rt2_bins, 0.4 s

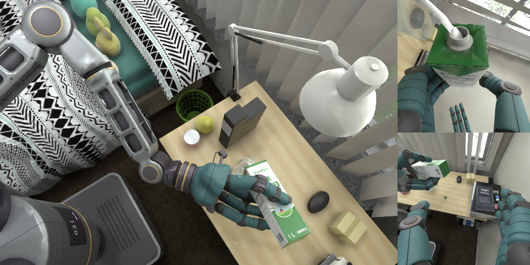R 516 -559 1088, 80 17 -57, 21 -98 1, 202, tips 0 -119 232, 37 116 235, 0 116 235, -37 116 235. L 741 -320 1020, 63 -77 -1, 24 19 95, 61, tips 0 44 231, 37 -39 234, 0 -46 234, -37 -47 235. Camera 537 -259 1778, 18 28 -94, 84 -55 0

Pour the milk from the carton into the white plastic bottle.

0 128 128 128 128 128 128 0 128 128 128 128 128 128 128 128 128 128 128 128 130 129 130 122 127 133 196 128 128 128 128 128 128 128 128 128 128 128 128
